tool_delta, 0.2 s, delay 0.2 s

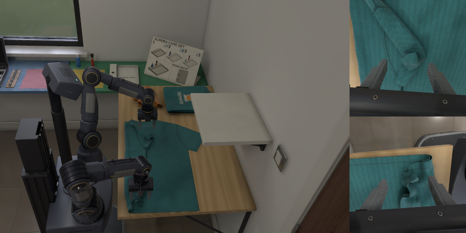R -50 1285 913, -1 100 0, -99 -1 -13, 70. L -51 1275 1397, 0 100 0, 99 0 13, 69. Base. Camera 2172, 6 64 76, 100 -9 0

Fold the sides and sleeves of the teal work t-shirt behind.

R499500500500500504500 L503500499502498496500 B500500500
